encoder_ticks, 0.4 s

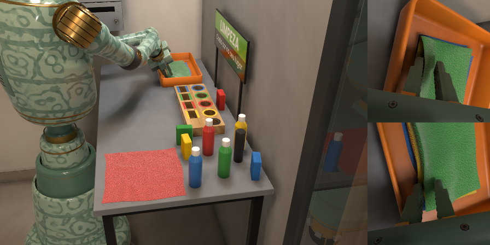R joints 51 -22 -47 41 160 75 141, 580 114 38, 49 9 -87, 83 -37 43, 18. L joints 42 8 -19 63 18 -79 -69, 655 264 33, 53 22 -82, 82 -37 43, 18. Torso joints 347. Base. Camera -284 -1277 763, 48 70 -52, 82 -57 0
2632,1800,1518,2517,3863,2898,3648,18,2523,2139,1826,2763,2258,1148,1261,18,347,0,0,2048

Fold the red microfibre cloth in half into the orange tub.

2630,1808,1515,2549,3857,2928,3636,18,2521,2139,1833,2784,2266,1124,1262,18,347,0,0,2048
